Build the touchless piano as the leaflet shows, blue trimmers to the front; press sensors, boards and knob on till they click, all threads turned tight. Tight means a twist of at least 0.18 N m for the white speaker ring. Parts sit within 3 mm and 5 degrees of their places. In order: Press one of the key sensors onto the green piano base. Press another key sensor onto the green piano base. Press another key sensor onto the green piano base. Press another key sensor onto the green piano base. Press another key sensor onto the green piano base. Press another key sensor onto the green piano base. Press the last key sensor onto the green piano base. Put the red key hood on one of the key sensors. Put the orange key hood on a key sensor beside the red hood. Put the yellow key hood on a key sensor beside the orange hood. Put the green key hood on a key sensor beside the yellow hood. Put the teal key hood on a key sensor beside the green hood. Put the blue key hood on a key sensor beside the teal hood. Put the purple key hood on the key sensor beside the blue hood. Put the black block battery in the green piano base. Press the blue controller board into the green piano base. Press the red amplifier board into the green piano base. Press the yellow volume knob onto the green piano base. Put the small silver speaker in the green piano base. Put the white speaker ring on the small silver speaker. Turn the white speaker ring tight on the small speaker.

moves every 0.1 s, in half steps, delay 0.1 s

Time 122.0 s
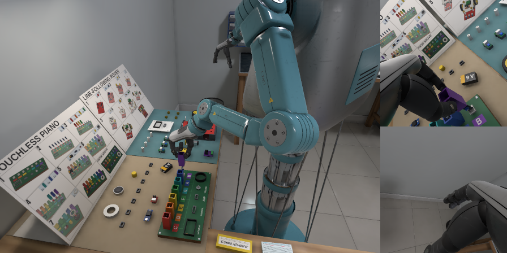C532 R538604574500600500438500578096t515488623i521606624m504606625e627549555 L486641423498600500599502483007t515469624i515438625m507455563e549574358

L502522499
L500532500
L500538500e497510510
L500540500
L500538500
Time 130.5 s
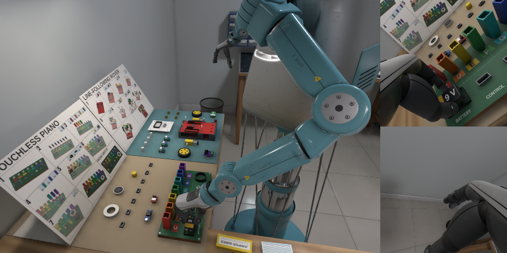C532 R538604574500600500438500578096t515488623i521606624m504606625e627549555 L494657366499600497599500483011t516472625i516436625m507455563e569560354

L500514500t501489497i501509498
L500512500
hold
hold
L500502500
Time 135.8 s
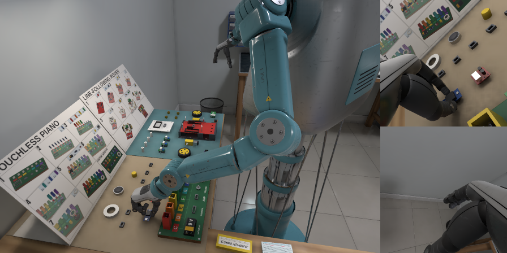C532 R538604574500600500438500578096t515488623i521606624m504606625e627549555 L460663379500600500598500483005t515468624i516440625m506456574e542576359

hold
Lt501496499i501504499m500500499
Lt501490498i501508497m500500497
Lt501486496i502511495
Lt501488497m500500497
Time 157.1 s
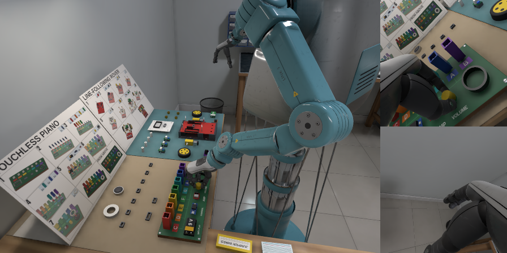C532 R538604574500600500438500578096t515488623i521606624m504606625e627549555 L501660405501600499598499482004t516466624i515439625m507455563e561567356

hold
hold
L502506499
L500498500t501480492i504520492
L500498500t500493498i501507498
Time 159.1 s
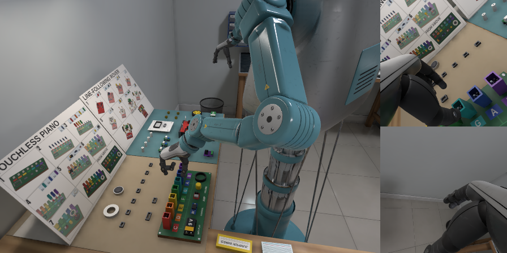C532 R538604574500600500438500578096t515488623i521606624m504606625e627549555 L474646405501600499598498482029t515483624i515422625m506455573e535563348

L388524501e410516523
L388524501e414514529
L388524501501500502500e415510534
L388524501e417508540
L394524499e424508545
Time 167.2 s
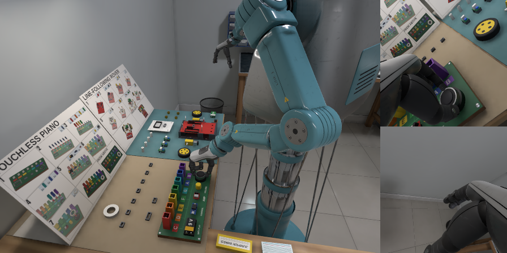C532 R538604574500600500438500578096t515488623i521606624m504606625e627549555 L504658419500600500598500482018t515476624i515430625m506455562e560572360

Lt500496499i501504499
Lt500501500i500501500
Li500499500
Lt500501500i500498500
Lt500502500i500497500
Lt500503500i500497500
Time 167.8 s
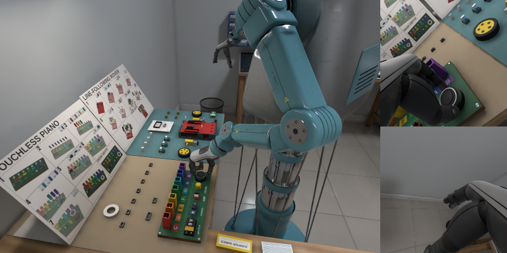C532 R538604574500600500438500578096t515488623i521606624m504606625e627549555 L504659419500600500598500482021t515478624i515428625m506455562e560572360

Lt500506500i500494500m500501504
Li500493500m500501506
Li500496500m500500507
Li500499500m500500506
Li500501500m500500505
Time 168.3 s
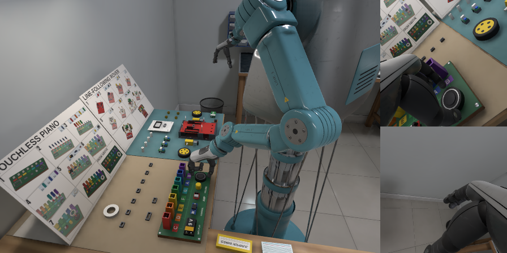C532 R538604574500600500438500578096t515488623i521606624m504606625e627549555 L504659419500600500598500482030t515484624i515421625m506456569e559573360

L500498500m500500504
hold
L500498500
L500488500e493494490
L500470500
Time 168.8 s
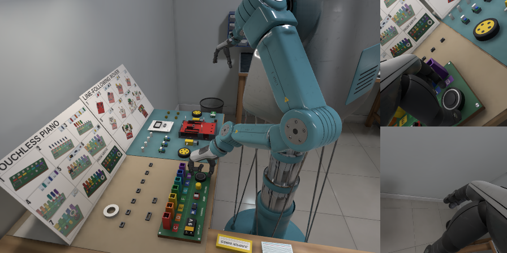C532 R538604574500600500438500578096t515488623i521606624m504606625e627549555 L504658419500600500598500482030t515484624i515422625m506456574e559572359

L488446494
L469424486500498500500
L442432473500496500500
L413468460500494500500e430480467
L394498452500492500500t500506500i500494500e416488475
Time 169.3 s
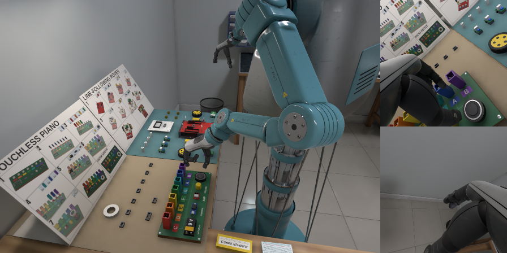C532 R538604574500600500438500578096t515488623i521606624m504606625e627549555 L495644414500600500599500484030t515484624i515422625m506456574e550565351

L386510448500492500500t500507500
L389512448500492500500
L390514447498492501500
L390514447498492501500e423488500
L389514448500494500500e420484503
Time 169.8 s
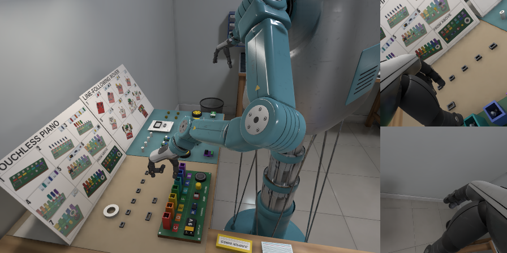C532 R538604574500600500438500578096t515488623i521606624m504606625e627549555 L466647401500600500600500491039t515491624i515416625m506456574e529563349

L389514448501494502500e422486509
L389514448500492503500
L396518451498492501500
L401524454500492500500
L421526462500494500500
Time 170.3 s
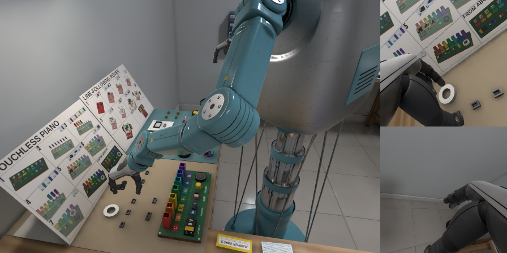C532 R538604574500600500438500578096t515488623i521606624m504606625e627549555 L437651388500600500600500498040t515491624i515416625m506456574e508561354

L452528476
L480524490
L495512496
hold
hold
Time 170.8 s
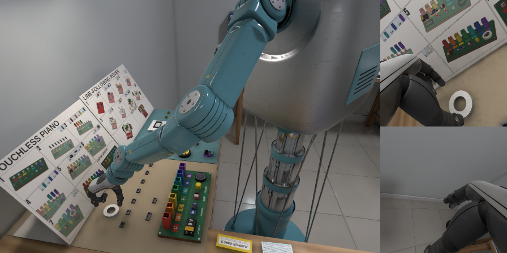C532 R538604574500600500438500578096t515488623i521606624m504606625e627549555 L428656383500600500600500500040t515491624i515416625m506456574e503563359

hold
hold
L501502502
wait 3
L501508502
L501516502
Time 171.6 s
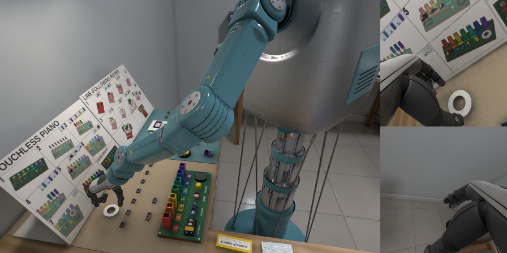C532 R538604574500600500438500578096t515488623i521606624m504606625e627549555 L428657383500600500600500500040t515491624i515416625m506456574e503564359

L501528502
L501534502
L503530500
L500520500
L500512500
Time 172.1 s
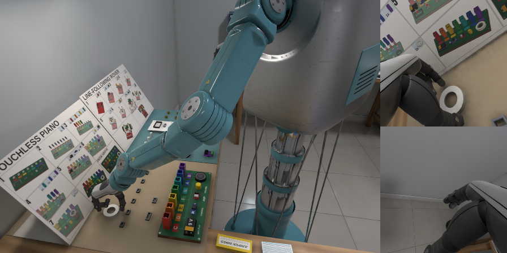C532 R538604574500600500438500578096t515488623i521606624m504606625e627549555 L428664384500600500600500500040t515491624i515416625m506456574e503569364

L500504500
hold
Lt500496500i501504500
Lt500494500i501506500
hold
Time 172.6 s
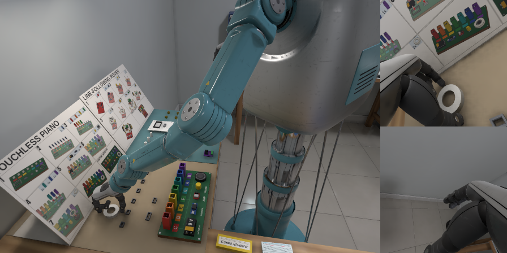C532 R538604574500600500438500578096t515488623i521606624m504606625e627549555 L428665384500600500600500500035t515488624i515418625m506456574e503569364

Lt500496500i500505500
Lt500497500i500505500
Lt500497500
Lt500501500i500500501
Lt500497500i500503500
Lt501493499i501507499m500500497
Lt501491499i501509499
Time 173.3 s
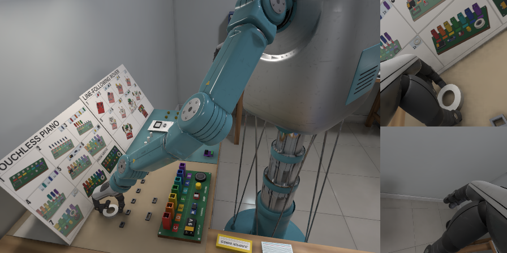C532 R538604574500600500438500578096t515488623i521606624m504606625e627549555 L428665384500600500600500500030t515484624i515422626m506456574e503569364

Lt501491499i501510499m500500497
Lt500492499i501510499m500500497
Lt500492499i501511499m500500497
Li501510499m500500497
Lm500500497
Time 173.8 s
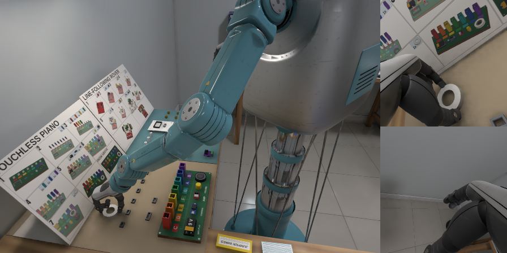C532 R538604574500600500438500578096t515488623i521606624m504606625e627549555 L428665384500600500600500500028t515483624i515423625m506456569e503569364

hold
L500498500m500500497
L502494499
L501480502
L508464507500498500500t501491499m500499498
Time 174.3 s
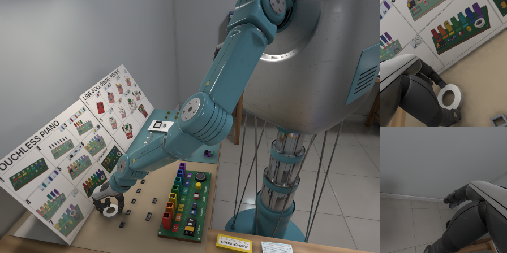C532 R538605574500600500438500578096t515488623i521606624m504606625e627550555 L428664384500600500600500500028t515483624i515424625m506456565e504568362

L536454518500490500500
L568448531500480500500e563496460
L593456540500472500500e582514473
L604468549500468500500e591532492
L611478552500466500500e593542508
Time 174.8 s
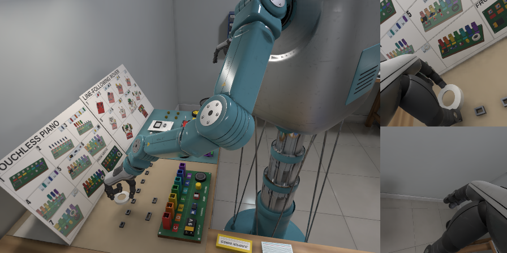C532 R538604574500600500438500578096t515488623i521606624m504606625e627549555 L444652391500600500599500515029t515483624i515424625m506455563e521569355

L612480553500464500500e590542520
L612480553500464500500e587540530
L614480555500466500500e584538539
L614480555499466498500e584536545
L614480555499466498500e581532552
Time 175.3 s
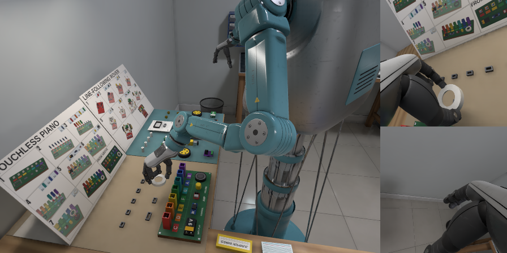C532 R538604574500600500438500578096t515488623i521606624m504606625e627549555 L473646404499600500589501545029t515483624i515424625m506455563e544579363

L615484556500464500500e561524544
L612494556500466500500e524518529
L592526546500472497500e494516522
L567560532500480497500e485518524
L537564520e487514520
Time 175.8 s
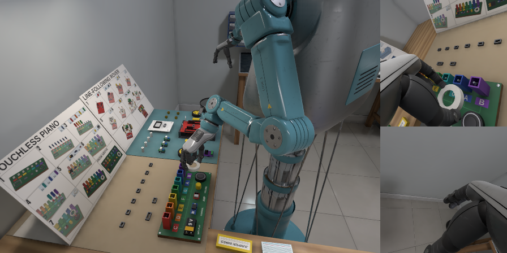C532 R538604574500600500438500578096t515488623i521606624m504606625e627549555 L500647417500600500573500569029t515483624i515424625m506455563e550584371

L514548509e483510510
L503526500500500500500e484504502
hold
L500500500
hold
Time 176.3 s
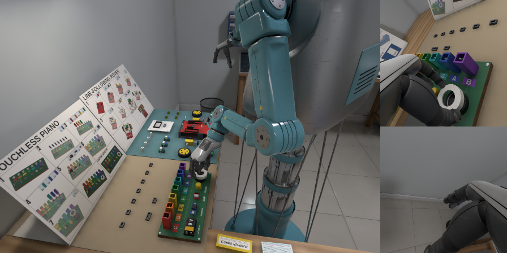C532 R538604574500600500438500578096t515488623i521606624m504606625e627549555 L503656418499600500571501571029t515483624i515424625m506455563e548585372

hold
hold
L500502503500500497500t502489499i501511498
L501504502t502488499i501512498
L501510502i501513498
L500516500t501487498
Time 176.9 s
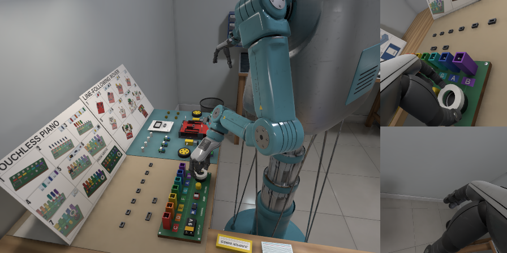C532 R538604574500600500438500578096t515488623i521606624m504606625e627549555 L503656418501600500571500571028t516483624i515424625m506455563e548585372

L500516500
L500512500500504500500
L500508500500530500500
L500504500500560500500
L500504500500584500500e441456432
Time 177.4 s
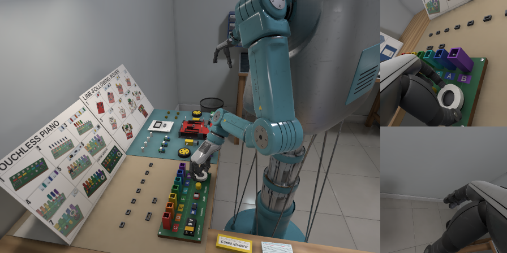C532 R538604574500600500438500578096t515488623i521606624m504606625e627549555 L503659419501600500580500560028t516483624i515424625m506455563e545583368

L500504500500598500500
L500502500500608500500
L500502500500614500500e389426446
L500504500502618499500
L500504500500618497500
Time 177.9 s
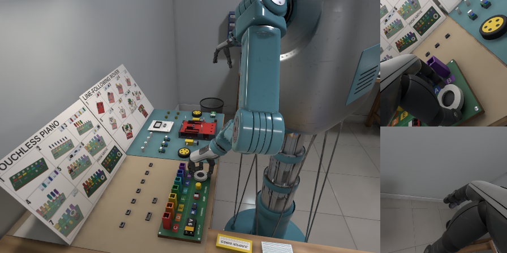C532 R538604574500600500438500578096t515488623i521606624m504606625e627549555 L503659419499600499596501471029t516484624i515425625m506455563e520566353

L500502500499612498500
L502502499500606500500t500490499i501509499
L502502499500594500500t499497500i500503500e428460517
L500502497499572498500t500501500i500499500
L499502498500516497500t500501500i500499500
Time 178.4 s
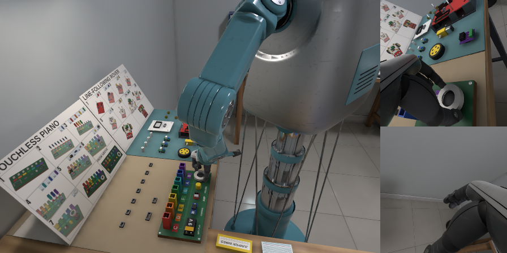C532 R538605574500600500438500578096t515488623i521606624m504606625e627550555 L503659419498600499534500406030t516484625i515424625m506455563e499553354

L500502500502458496500t500502500i500499500
L500500500502420499500t499502500i500498500
L500498500500404500500t500503500i500497500e572544489
L500500500500394500500
L498500501500386500500t500501500i500498500m500501504e606568508
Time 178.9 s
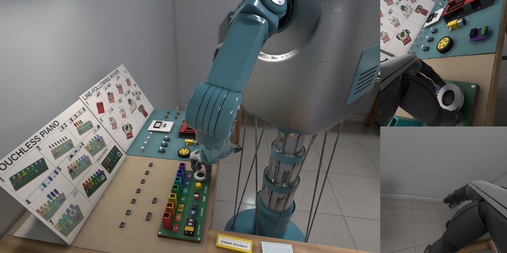C532 R538604574500600500438500578096t515488623i521606624m504606625e627549555 L503659419500600500576500436035t516488625i515420625m506455563e514562352

L500500497498382501500m500502507
L502500499498384501500t499500500m500502507e615578546
L500500500498390501500m500500506
L500500500498396501500t499497500i500503500m500499505e585564574
L503500500498408501500t500495500i501505500
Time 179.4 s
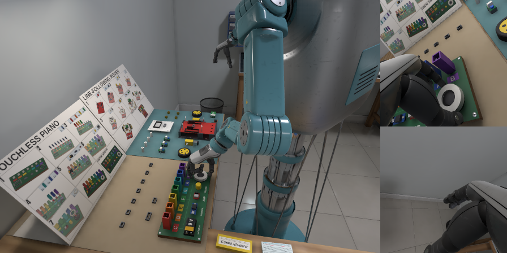C532 R538604574500600500438500578096t515488623i521606624m504606625e627549555 L503660418501600500595499532035t515488625i515419625m506457572e541580364

L501500502498428501500t500495500
L498500501500484500500t500496500i500503500
L498500501500544500500i500504500e470478463
L499500498498582501500t501493499i501509499m500500497
L498500501500596500500t500489498i501512498e422444426
